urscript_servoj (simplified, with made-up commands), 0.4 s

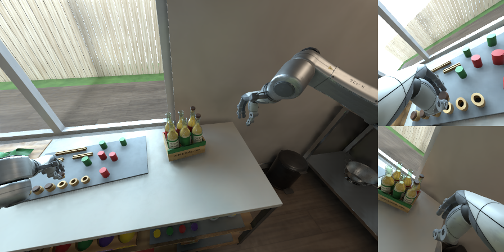R joints 60 66 -37 110 -114 82 -138, 604 -219 1132, 0 0 -100, 98 18 0, 35, tips 14 25 134, 26 76 136, 7 77 135, -11 44 71. L joints -3 92 -36 115 23 -46 94, 489 591 901, 3 2 -100, -85 -52 -4, 19, tips 16 -33 134, 26 -68 136, 7 -68 135, -11 -45 62. Torso joints 779. Base. Camera 139 2 1487, 76 1 -65, 1 -100 0
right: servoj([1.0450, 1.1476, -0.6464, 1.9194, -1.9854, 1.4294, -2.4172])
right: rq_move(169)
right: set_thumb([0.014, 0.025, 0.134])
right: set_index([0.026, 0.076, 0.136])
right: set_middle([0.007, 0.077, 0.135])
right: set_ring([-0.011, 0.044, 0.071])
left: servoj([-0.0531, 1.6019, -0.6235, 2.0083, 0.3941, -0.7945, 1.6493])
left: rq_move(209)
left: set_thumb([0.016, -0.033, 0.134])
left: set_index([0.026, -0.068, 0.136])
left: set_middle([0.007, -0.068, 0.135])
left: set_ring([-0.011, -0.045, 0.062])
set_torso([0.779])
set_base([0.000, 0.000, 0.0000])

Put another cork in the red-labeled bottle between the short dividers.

right: servoj([1.0458, 1.1483, -0.6457, 1.9203, -1.9845, 1.4301, -2.4167])
left: servoj([0.2003, 1.5291, -0.6921, 2.1401, 0.4995, -0.9970, 1.5032])
left: rq_move(245)
left: set_thumb([0.018, -0.062, 0.123])
left: set_index([0.023, -0.050, 0.130])
left: set_middle([0.006, -0.054, 0.129])
left: set_ring([-0.011, -0.047, 0.060])
